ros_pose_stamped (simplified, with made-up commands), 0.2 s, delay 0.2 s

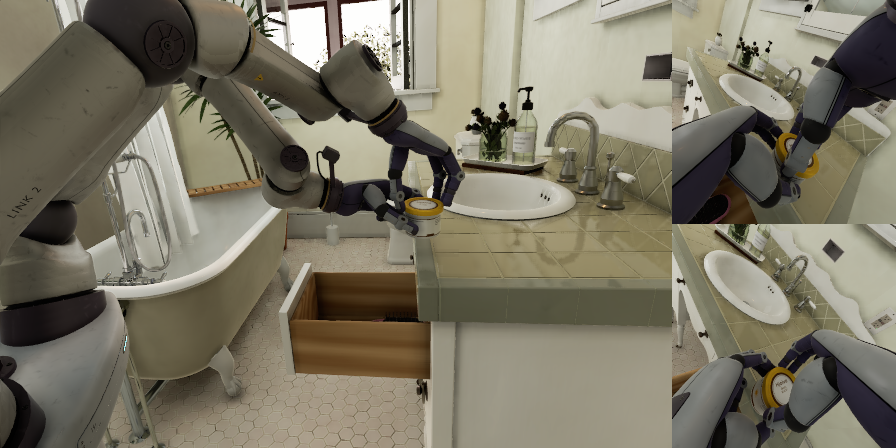R 671 24 325, 2 -4 -100, 100 8 1, 63, tips 17 11 137, 26 89 138, 5 92 138, -15 84 134. L 668 25 293, 61 -66 -45, -75 -66 -4, 55, tips 12 -15 137, 26 -86 138, 6 -86 138, -11 -28 71. Camera 345 -586 527, 25 91 -33, 95 -29 -7
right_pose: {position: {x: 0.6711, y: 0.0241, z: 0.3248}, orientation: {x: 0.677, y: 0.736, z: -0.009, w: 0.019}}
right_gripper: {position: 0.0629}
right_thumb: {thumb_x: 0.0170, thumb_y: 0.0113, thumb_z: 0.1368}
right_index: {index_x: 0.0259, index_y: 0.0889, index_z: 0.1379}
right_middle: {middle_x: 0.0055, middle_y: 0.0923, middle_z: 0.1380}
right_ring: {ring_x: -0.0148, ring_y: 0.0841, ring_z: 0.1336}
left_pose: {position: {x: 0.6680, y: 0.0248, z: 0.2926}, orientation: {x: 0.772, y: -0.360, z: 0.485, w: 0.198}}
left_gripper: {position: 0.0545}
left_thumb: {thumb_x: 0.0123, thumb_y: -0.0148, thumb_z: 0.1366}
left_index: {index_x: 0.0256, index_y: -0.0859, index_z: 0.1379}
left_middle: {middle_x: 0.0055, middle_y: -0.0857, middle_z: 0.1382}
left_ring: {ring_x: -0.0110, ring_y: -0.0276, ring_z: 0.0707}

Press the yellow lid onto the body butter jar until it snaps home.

right_pose: {position: {x: 0.6710, y: 0.0241, z: 0.3268}, orientation: {x: 0.677, y: 0.736, z: -0.009, w: 0.019}}
right_gripper: {position: 0.0473}
right_thumb: {thumb_x: 0.0180, thumb_y: 0.0343, thumb_z: 0.1338}
right_index: {index_x: 0.0249, index_y: 0.0759, index_z: 0.1359}
right_middle: {middle_x: 0.0055, middle_y: 0.0843, middle_z: 0.1360}
right_ring: {ring_x: -0.0148, ring_y: 0.0831, ring_z: 0.1336}
left_pose: {position: {x: 0.6676, y: 0.0248, z: 0.2927}, orientation: {x: 0.771, y: -0.360, z: 0.486, w: 0.198}}
left_gripper: {position: 0.0398}
left_thumb: {thumb_x: 0.0164, thumb_y: -0.0547, thumb_z: 0.1257}
left_index: {index_x: 0.0237, index_y: -0.0647, index_z: 0.1336}
left_middle: {middle_x: 0.0055, middle_y: -0.0638, middle_z: 0.1314}
left_ring: {ring_x: -0.0110, ring_y: -0.0276, ring_z: 0.0706}
